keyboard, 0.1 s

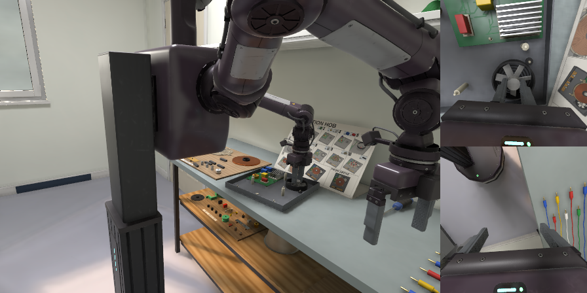R 315 253 390, 0 100 0, 94 0 35, 110. L 340 425 1010, 0 100 0, 82 0 57, 25. Base. Camera 466, 1 27 96, 100 -2 0

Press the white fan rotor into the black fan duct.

L> f3 x25
